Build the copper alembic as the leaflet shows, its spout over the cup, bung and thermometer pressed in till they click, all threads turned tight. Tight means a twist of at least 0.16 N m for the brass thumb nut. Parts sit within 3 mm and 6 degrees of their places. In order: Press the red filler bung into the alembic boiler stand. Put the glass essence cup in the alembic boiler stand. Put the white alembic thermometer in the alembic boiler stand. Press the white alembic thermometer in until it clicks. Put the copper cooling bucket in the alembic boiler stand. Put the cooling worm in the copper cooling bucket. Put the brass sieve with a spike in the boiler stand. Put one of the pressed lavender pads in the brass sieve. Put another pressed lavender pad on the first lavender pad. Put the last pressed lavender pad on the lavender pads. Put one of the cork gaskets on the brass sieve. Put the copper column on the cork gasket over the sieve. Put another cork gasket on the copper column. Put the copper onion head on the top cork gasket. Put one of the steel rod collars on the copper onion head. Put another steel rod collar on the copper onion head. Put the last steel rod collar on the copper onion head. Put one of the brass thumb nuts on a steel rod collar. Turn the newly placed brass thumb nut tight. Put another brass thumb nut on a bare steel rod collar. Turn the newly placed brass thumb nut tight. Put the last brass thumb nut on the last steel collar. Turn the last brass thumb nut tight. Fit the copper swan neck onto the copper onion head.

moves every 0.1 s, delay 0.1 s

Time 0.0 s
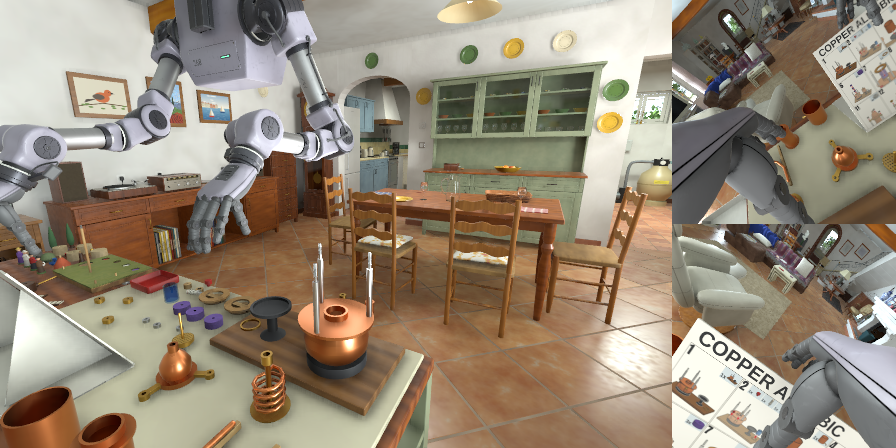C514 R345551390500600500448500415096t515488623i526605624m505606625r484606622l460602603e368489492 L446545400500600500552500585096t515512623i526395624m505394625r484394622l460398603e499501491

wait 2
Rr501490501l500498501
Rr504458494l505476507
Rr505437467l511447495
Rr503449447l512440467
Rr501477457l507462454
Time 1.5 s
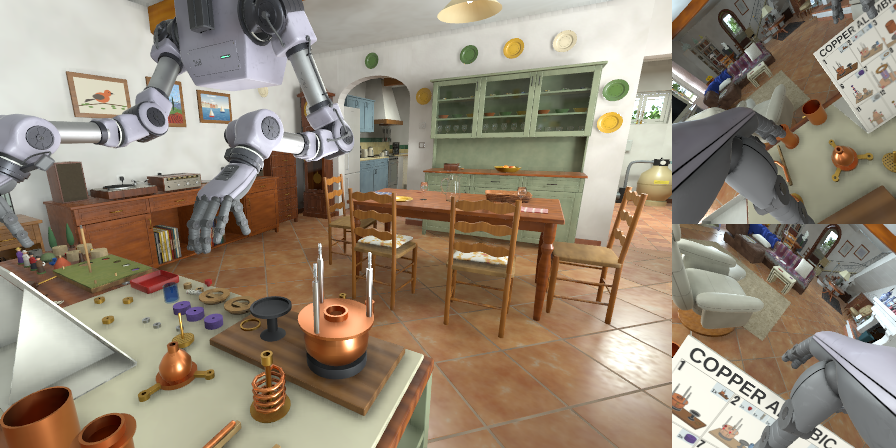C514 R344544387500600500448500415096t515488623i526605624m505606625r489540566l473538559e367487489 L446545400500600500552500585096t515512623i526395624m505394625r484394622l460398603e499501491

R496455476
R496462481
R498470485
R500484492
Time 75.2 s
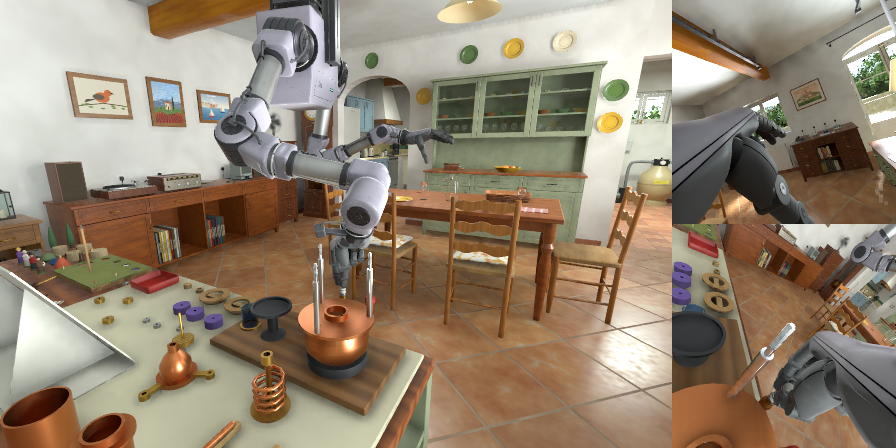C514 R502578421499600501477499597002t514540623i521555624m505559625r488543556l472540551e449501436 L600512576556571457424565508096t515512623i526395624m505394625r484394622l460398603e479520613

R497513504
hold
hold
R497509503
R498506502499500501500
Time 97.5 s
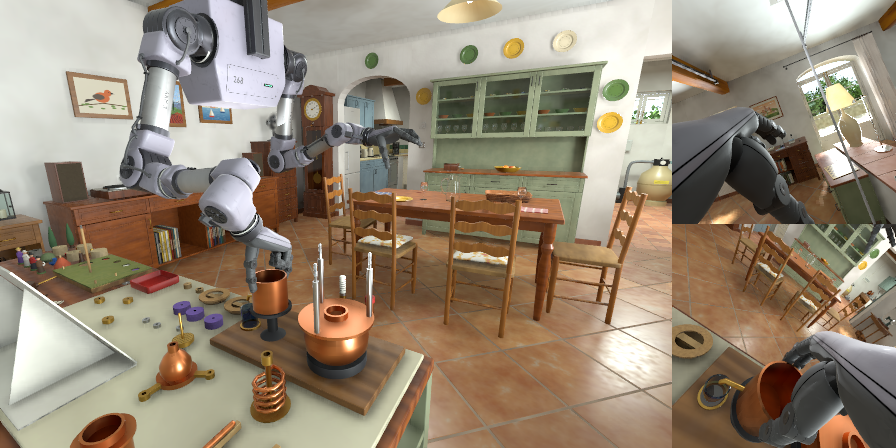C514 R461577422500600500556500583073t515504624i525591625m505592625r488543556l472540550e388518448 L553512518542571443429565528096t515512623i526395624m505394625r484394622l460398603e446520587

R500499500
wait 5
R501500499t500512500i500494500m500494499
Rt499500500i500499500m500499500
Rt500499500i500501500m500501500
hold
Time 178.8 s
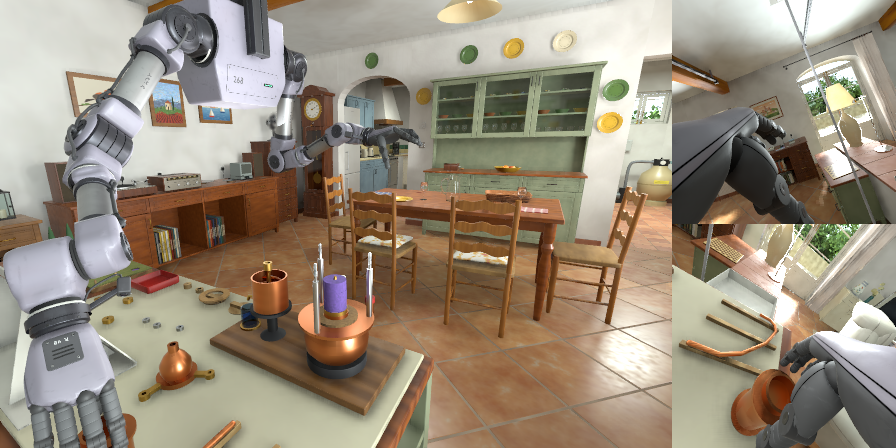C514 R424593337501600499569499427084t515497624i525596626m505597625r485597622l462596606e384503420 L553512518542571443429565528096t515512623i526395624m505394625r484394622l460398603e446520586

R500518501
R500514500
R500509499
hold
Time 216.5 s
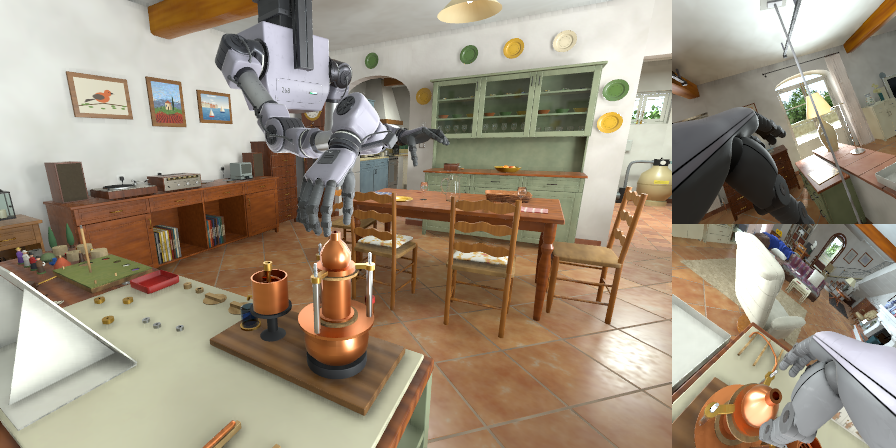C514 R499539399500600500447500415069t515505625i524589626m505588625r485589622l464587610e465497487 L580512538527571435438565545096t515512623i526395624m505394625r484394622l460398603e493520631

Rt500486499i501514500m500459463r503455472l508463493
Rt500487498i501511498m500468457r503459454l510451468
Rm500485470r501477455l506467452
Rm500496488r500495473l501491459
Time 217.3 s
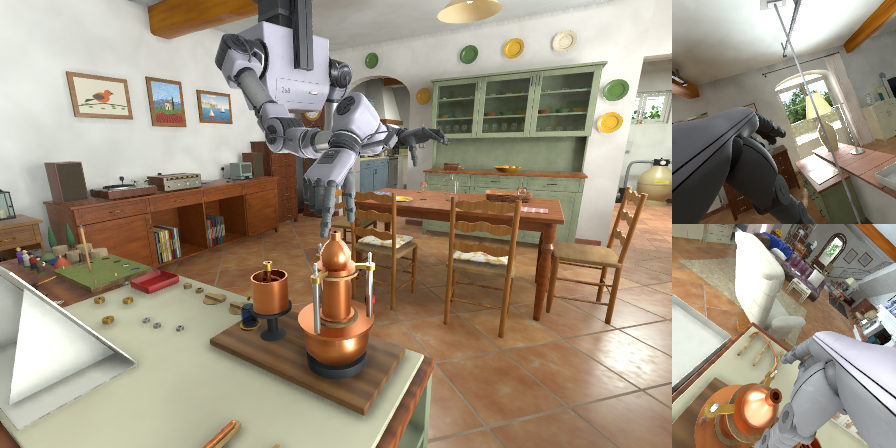C514 R499539399500600500447499415069t515488623i525601626m505544576r489540567l473537562e465497487 L580512538527571435438565545096t515512623i526395624m505394625r484394622l460398603e493520631

R494500502
R483500506
R469504511500499500500
R457510515500498500500
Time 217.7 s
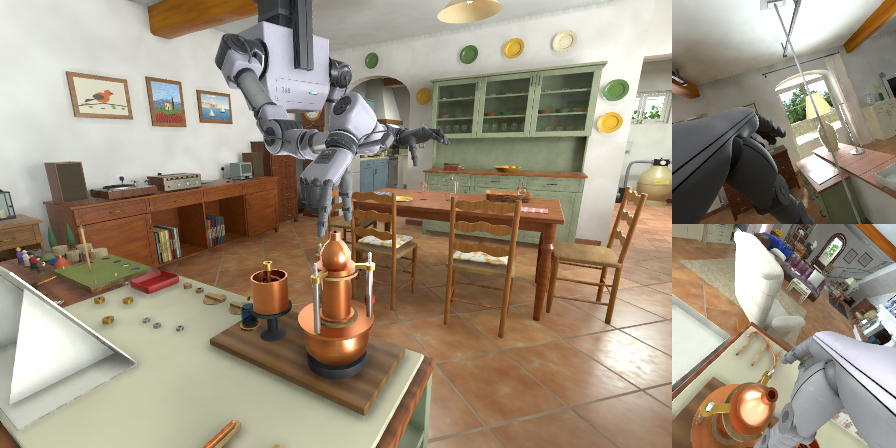C514 R495539400500600500447500415069t515488623i526601626m505544574r489540566l473537559e460503490 L580512538527571435438565545096t515512623i526395624m505394625r484394622l460398603e493520631

R455513516500497501500t500502501i500501500
R460513514
R467512511501498500500t500504501i500499500
R471511510t500508502i500496501m500500499r500500499
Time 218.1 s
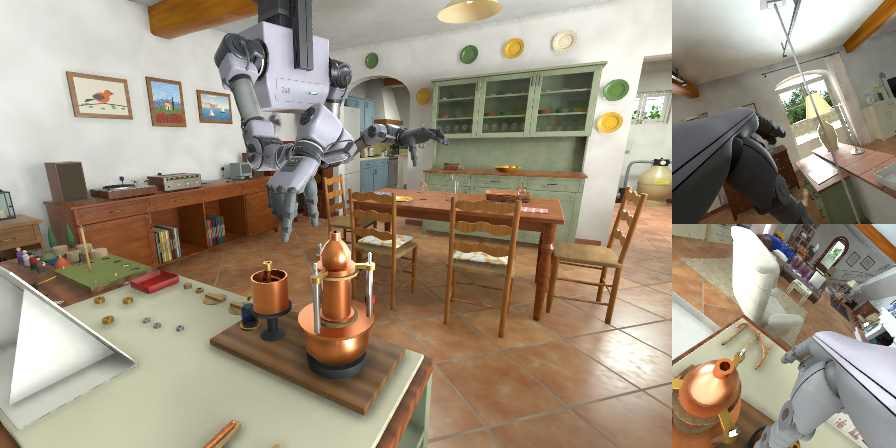C514 R479543406499600499450499413069t515489623i526602626m505544574r489540566l473537559e448511495 L579512538527571435438565545096t515512623i526395624m505394625r484394622l460398603e493520631

R474511510500498500500t500503501i500499500m500499500r500499500
R475511509500498500500t500502500i500498500m500499500r500500501
R476511508500498500500t500503499i500497499r500500501
R476510508i499496500
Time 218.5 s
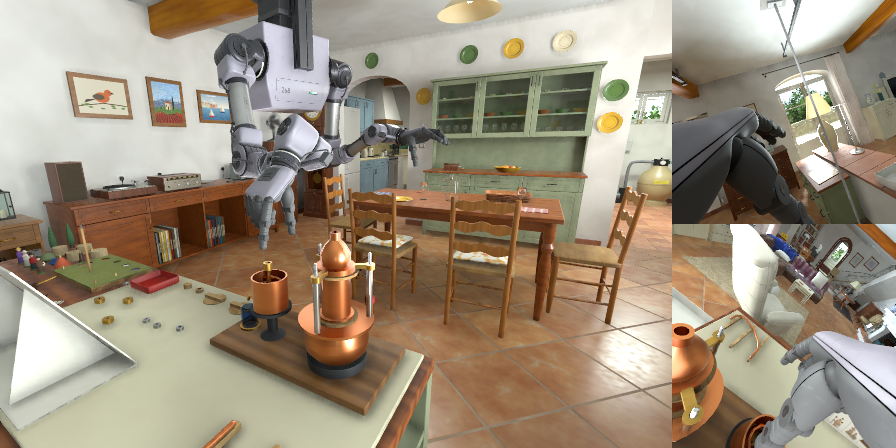C514 R467548411500600500453500412061t515495625i525598626m505543574r489540566l473537559e433517500 L580512538527571435438565545096t515512623i526395624m505394625r484394622l460398603e493520631

R476510509500498500500t500504500i500496500m500501500
R477510508t500506501i499494501r500500499
R478511507500498500500t501519501i499482501m500500498r500500497l500501498
R478511507t500502500i500499500m500500501r500500499l500500501
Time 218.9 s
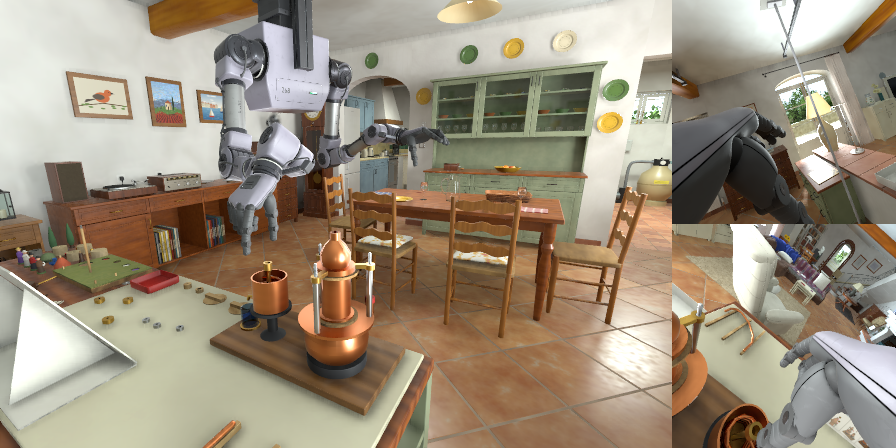C514 R458552414500600500455500411054t515500625i525593626m505544574r489540566l473537559e424519503 L580512538527571435438565545096t515512623i526395624m505394625r484394622l460398603e493520631

R479510508500498500500t500500497i500501499m500500501r500500501l500500501
R479510508t500500498i500501499m500500501l500500501
R479511507500498500500t501516500i499484499m500500497r500500499l500500498
R479511507t500499499i500501499m500500499r500501500l500500499
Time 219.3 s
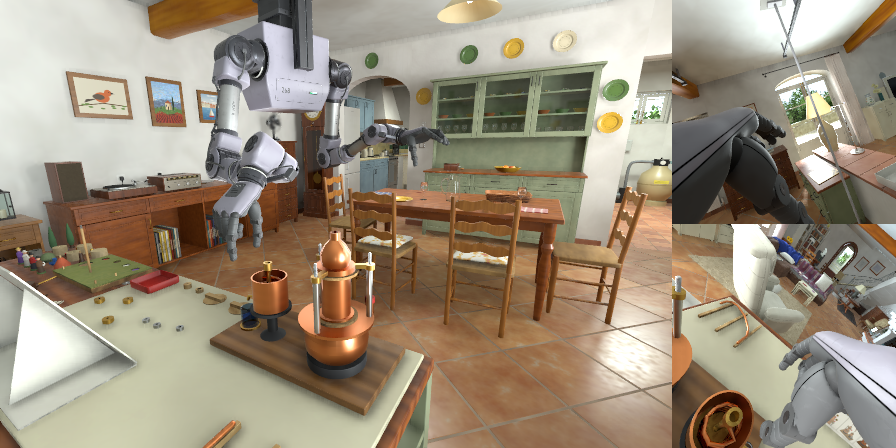C514 R448557417500600499457499410042t515508623i524586626m505543574r489540566l473538560e410519507 L580512538527571435438565545096t515512623i526395624m505394625r484394622l460398603e493520631

R479511507501498500500t500498493i501503495r500500501l500500501
R480511507i501505493m500500502r500500501l500500501
R480511507500498500500t500500493i500499493m500500501
R480511507t500503493i500497493
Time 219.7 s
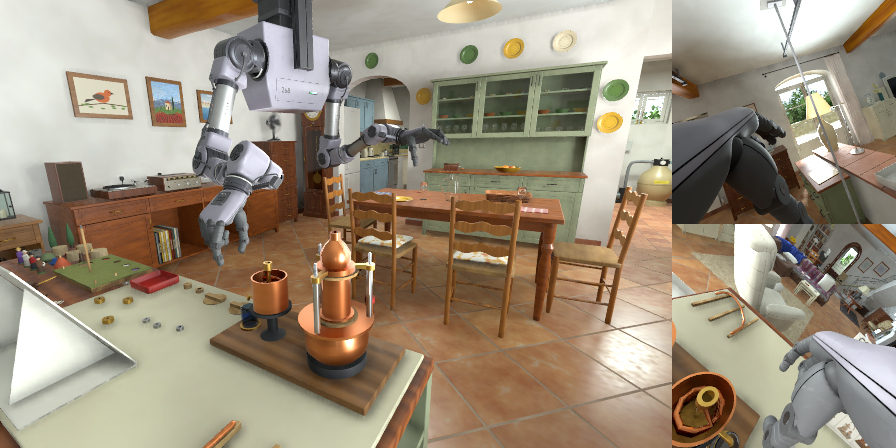C514 R440562420500600500459500409039t516509618i524584620m505543574r489540566l473538560e400518510 L580512538527571435438565545096t515512623i526395624m505394625r484394622l460398603e493520631

R480512508500498500500t500505493i500496493
R479513508500498500500t500505493i500495493
R479513507500498500500t500505496i500495495
R480513507t500504498i500495497
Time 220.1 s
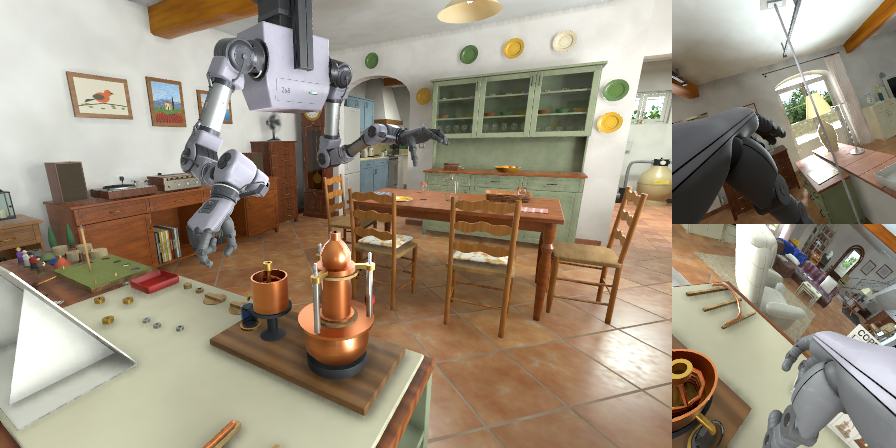C514 R431567424500600500462500407031t516515609i524578611m505543574r489540566l473538559e390515513 L580512538527571435438565545096t515512623i526395624m505394625r484394622l460398603e493520631

R480513507500498500500t500504500i500495499
R479515508t500504500i500498500
R478515507500498500500t500511498i499491497m500500498r500500498l500500498
R479516507500498500500t500501500i500499500m500500501r500500499l500500501
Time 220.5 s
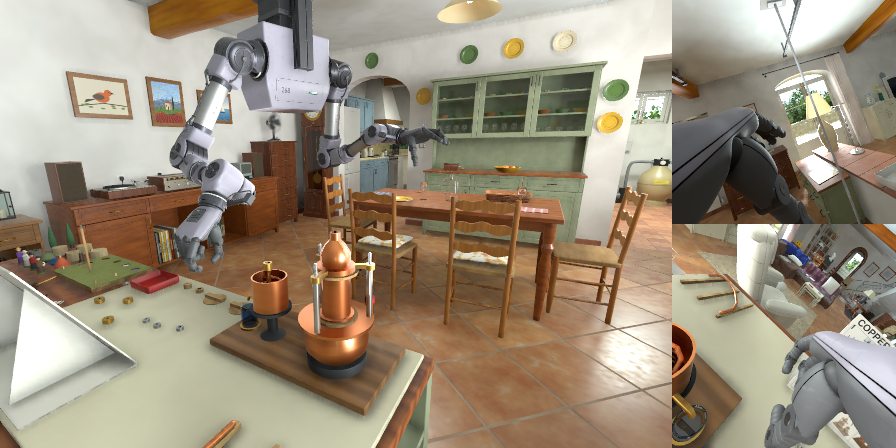C514 R424572426500600500464500407024t516519608i523574609m505543574r489540566l473538559e383512515 L580512538527571435438565545096t515512623i526395624m505394625r484394622l460398603e493520631

R477518508500498500500t500501501i500497501m500500501r500500501l500500501
R473523510500498500500t500500501i500498502m500500501r500500501l500500501
R469529511500498500500
R467535512500497500500t500505498i499494498m500500498r500500499l500500499
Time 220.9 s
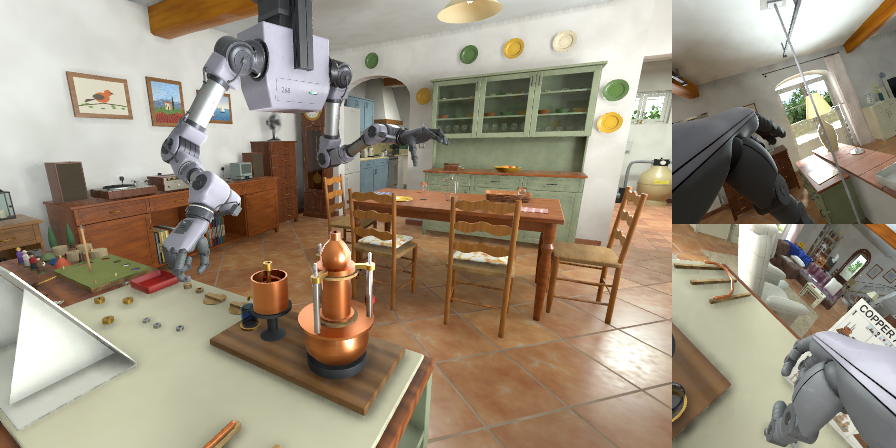C514 R414580430500600500467500406018t516523609i523569610m505543575r489540566l473538560e376509518 L580512538527571435438565545096t515512623i526395624m505394625r484394622l460398603e493520631

R469541511t500510497i499490496m500500497r500500497l500500497
R474546510500498500500t499500500i500501500m500500501r500500501l500500501
R485542506m500500502r500500501l500500501
R494534503500499500500t500495502
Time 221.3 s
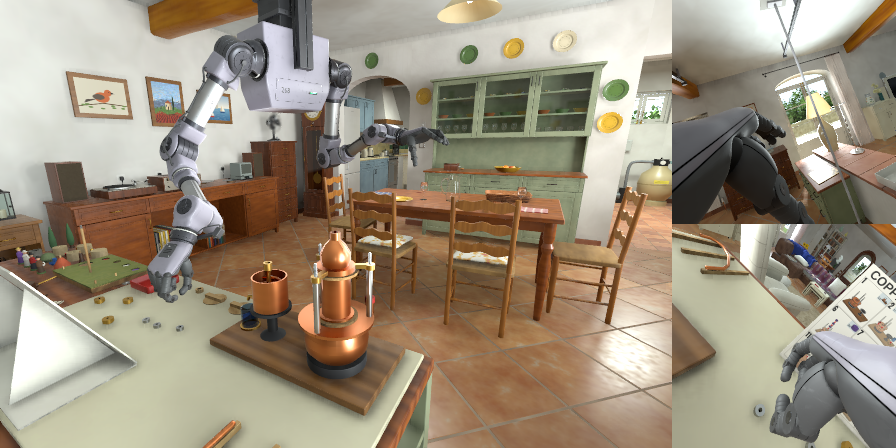C514 R401597434500600500470500405007t516531607i522561607m505543573r489540565l473538558e375509521 L579512538527571435438565545096t515512623i526395624m505394625r484394622l460398603e493520631

R498521501
R500509500
hold
hold
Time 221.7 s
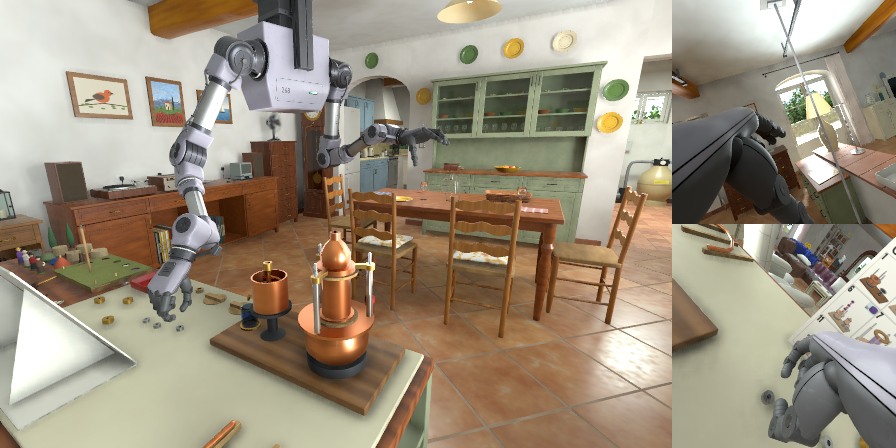C514 R399607435500600500471500404015t516526609i523567609m505543575r489540566l473538560e381512521 L580512538527571435438565545096t515512623i526395624m505394625r484394622l460398603e493520631

hold
R500510499499500500500
R500520498
R501525499
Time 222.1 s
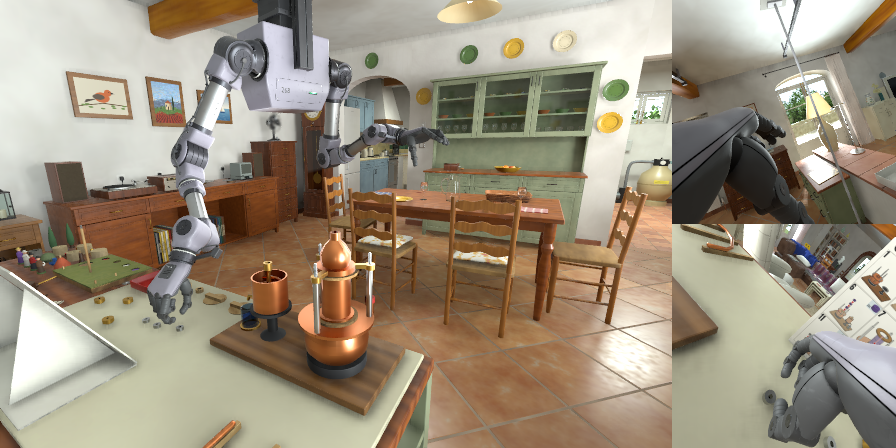C514 R399611435500600500471500404015t516526609i523567609m505543575r489540566l473538560e385514520 L580512538527571435438565545096t515512623i526395624m505394625r484394622l460398603e493520631

R501520500
R500513501500500499500
hold
hold
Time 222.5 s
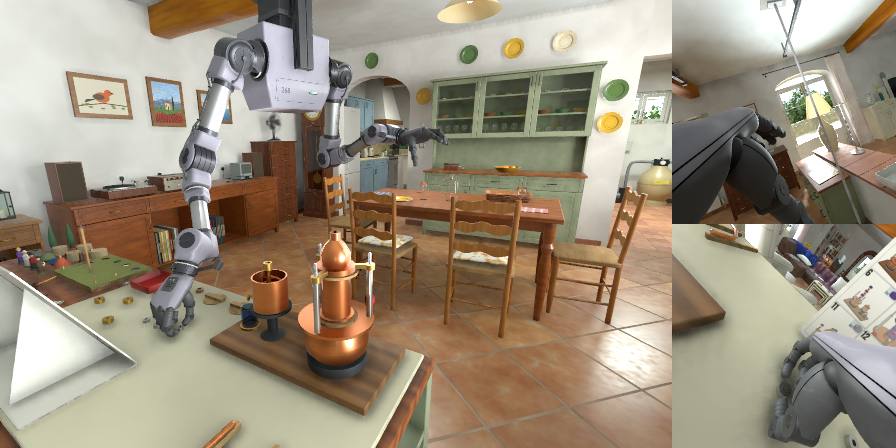C514 R400616435500600500471500404015t516526608i523567609m505543575r489540566l473538560e390516518 L580512538527571435438565545096t515512623i526395624m505394625r484394622l460398603e493520631

Rt500502500i500499500
Rt500506500i500495500
Rt500505500
Ri500495500
Ri500495500
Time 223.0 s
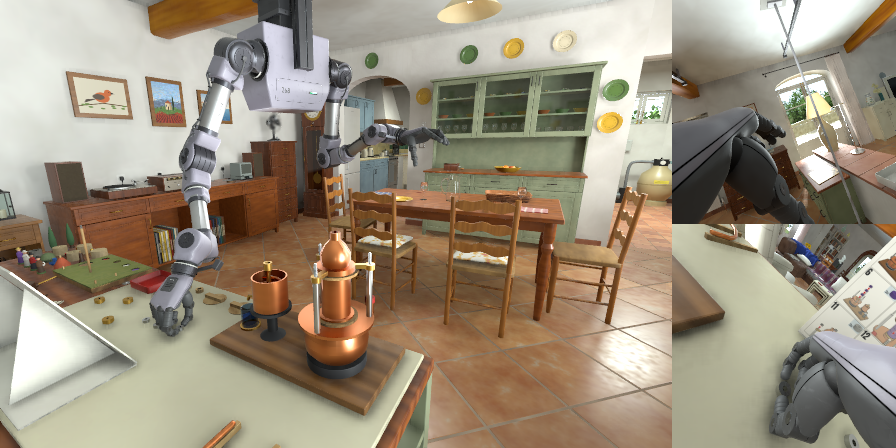C514 R400616435501600500471500404008t516530608i522563609m505543575r489540566l473538560e390516518 L580512538527571435438565545096t515512623i526395624m505394625r484394622l460398603e493520631

Rt500501500i500495500
Rt500497500i500499500
Rt500500499i500499499m500500499r500500499l500500499
Rt500503498i500498498m500500497r500500497l500500497
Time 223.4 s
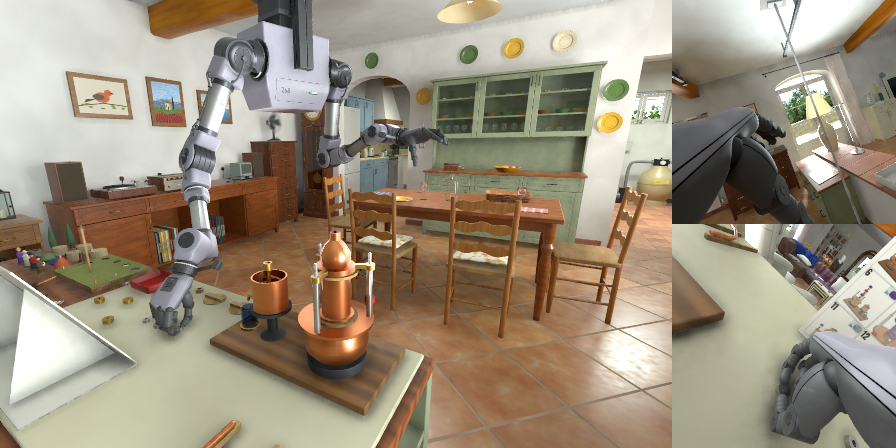C514 R400616435501600499471500404007t516529608i522560610m505543575r489540566l473538560e389516518 L580512538527571435438565545096t515512623i526395624m505394625r484394622l460398603e493520631

Ri500497498
Rt501504499i500496498m500500497r500500497l500500497
Rt501503500i500496499m500500497r500500497l500500498
Rm500500497l500500498
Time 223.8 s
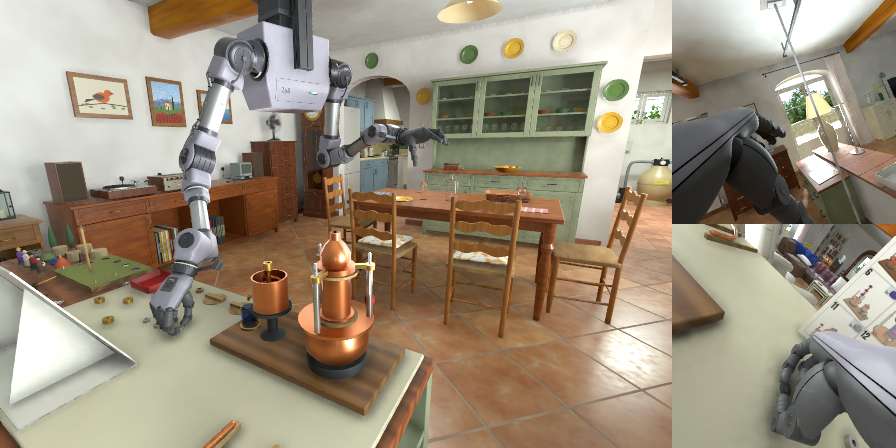C514 R400616435500600500471500404005t515531607i522559609m505544572r489540563l473538556e390516518 L580512538527571435438565545096t515512623i526395624m505394625r484394622l460398603e493520631

R500498500t501504499m500500497r500500497l500500498
R500489499i500496499m500500497l500501498
R500477499m500500497r500501498
R504465497500498501500
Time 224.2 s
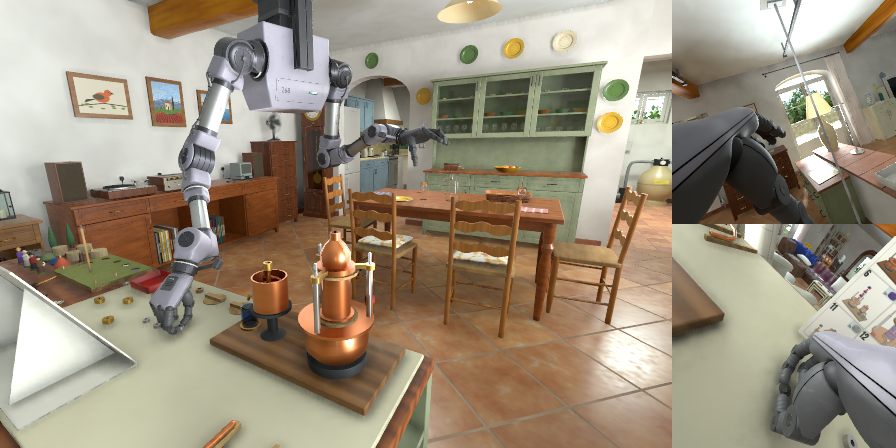C514 R400613435501600499471500404005t516531608i522558610m505544567r489540559l473538554e386514519 L580512538527571435438565545096t515512623i526395624m505394625r484394622l460398603e493520631

R511457494500497500500i500496498m500501498r500501499l500501499
R521454489500496500500
R528457485500495500500
R533461482500494500500
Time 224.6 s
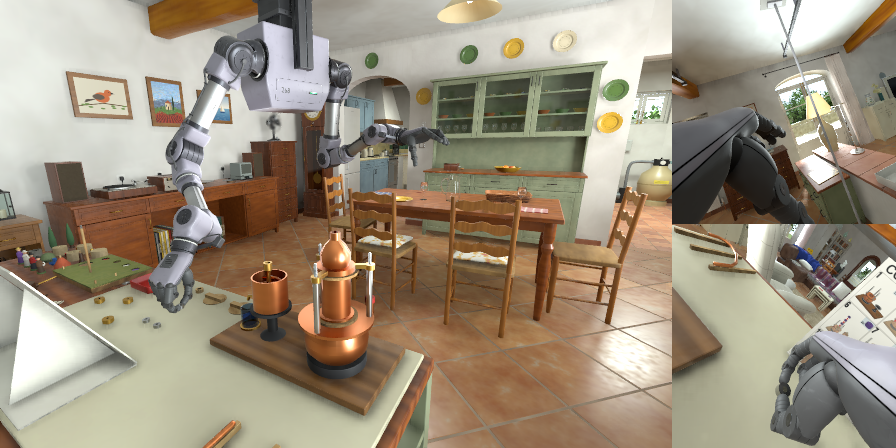C514 R406596431500600499475499403006t516531608i522558610m505545565r488541558l472539553e377510519 L579512538527571435438565545096t515512623i526395624m505394625r484394622l460398603e493520631

R536464480500493500500
R539466479500493500500
R541468478500492500500
R541471478500492500500
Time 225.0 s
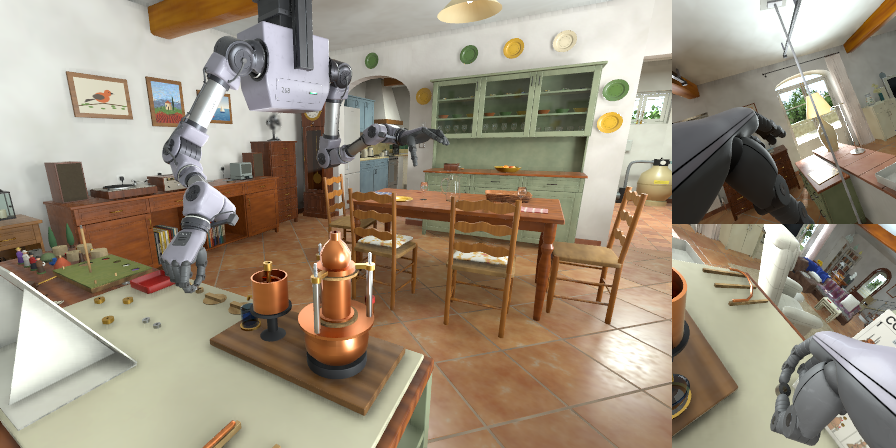C514 R421581423500600499485499401006t516531608i522558610m505545565r488541558l472539552e382511513 L580512538527571435438565545096t515512623i526395624m505394625r484394622l460398603e493520631

R542472477500492500500
R542473477500492500500
R543473476500492500500
R543475476500492500500
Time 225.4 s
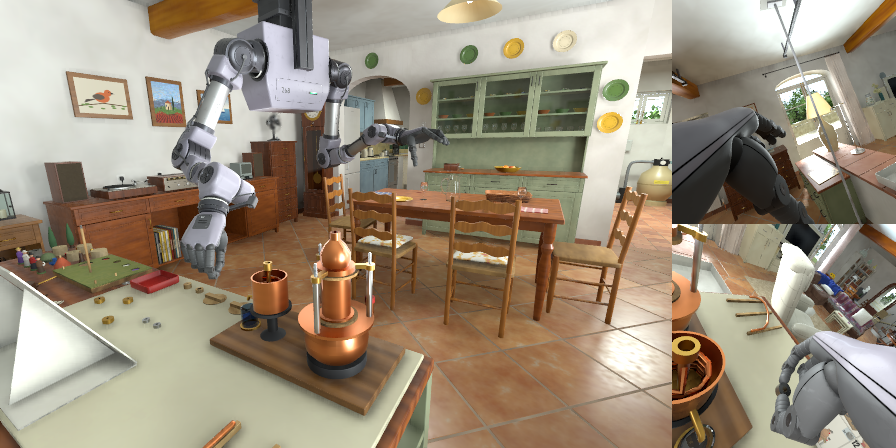C514 R438569413500600499497499400006t516531608i522558610m505545565r488541558l472539552e394514505 L580512538527571435438565545096t515512623i526395624m505394625r484394622l460398603e493520630

R544477476500492500500
R544478476500492500500
R545478475500492500500
R544480476500493500500
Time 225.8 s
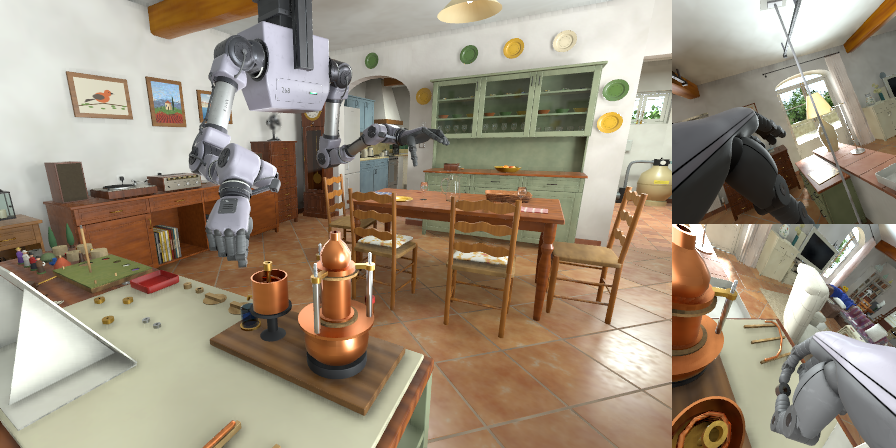C514 R454561404500600499507499400006t516531608i522558610m505545565r488541558l472539552e408515498 L580512538527571435438565545096t515512623i526395624m505394625r484394622l460398603e493520630

R545480476499493500500
R546481475499494500500
R547482474500494500500
R546486475500495500500
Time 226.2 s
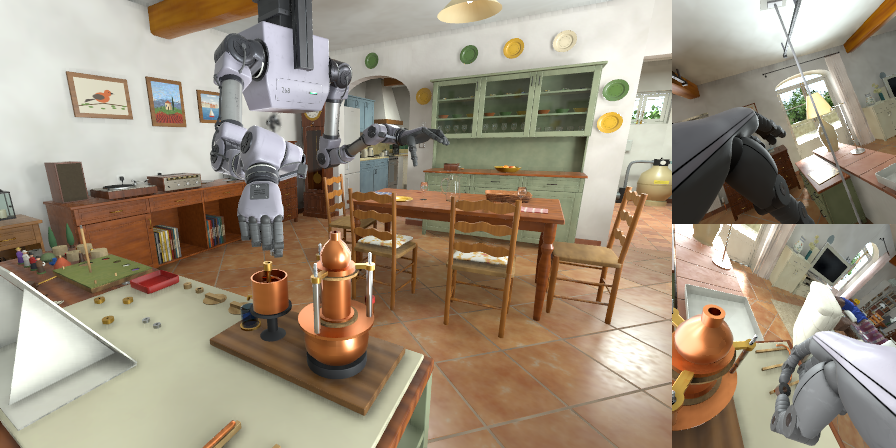C514 R475552392500600499518499402006t516531608i522558610m505545565r488541558l472539552e433510486 L580512538527571435438565545096t515512623i526395624m505394625r484394622l460398603e493520630

R541491477499496500500
R527503486
R511513494
R501513500500500500500
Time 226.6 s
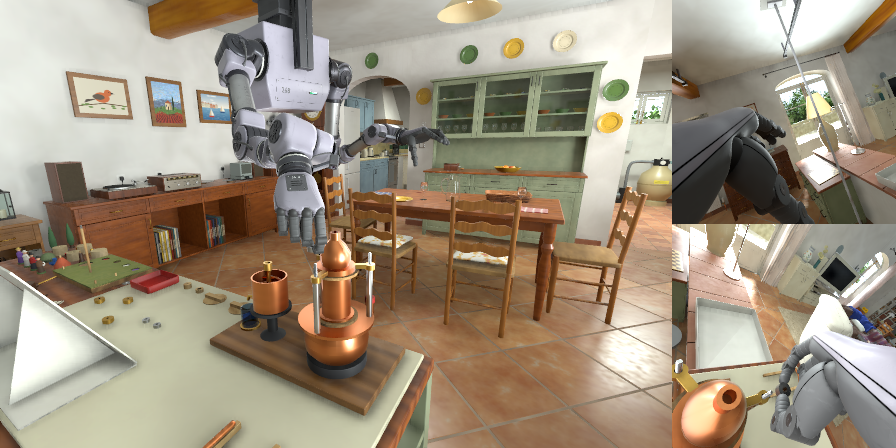C514 R490550384500600499523499403006t516531608i522558610m505545565r488541558l472539552e446503480 L580512538527571435438565545096t515512623i526395624m505394625r484394622l460398603e493520631

R500506500
hold
hold
hold
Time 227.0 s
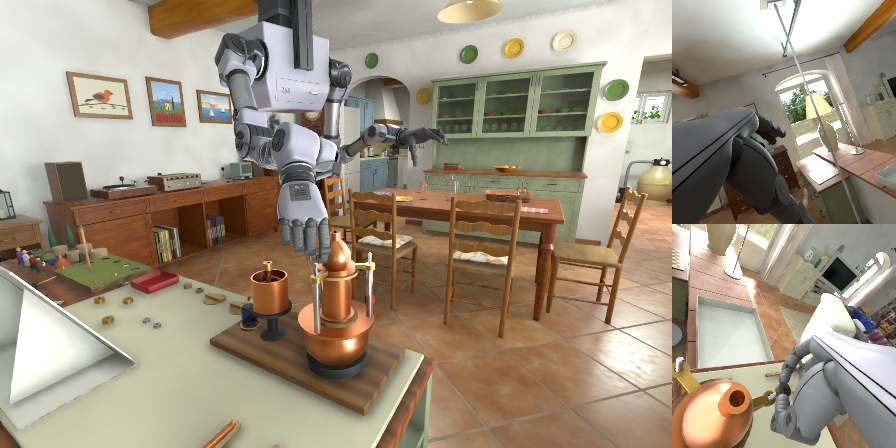C514 R490552384500600499523499403006t516531608i522558610m505545565r488541558l472539552e446503480 L580512538527571435438565545096t515512623i526395624m505394625r484394622l460398603e493520631

R500502500
R500504500
R500505500
R500504500
R500504499
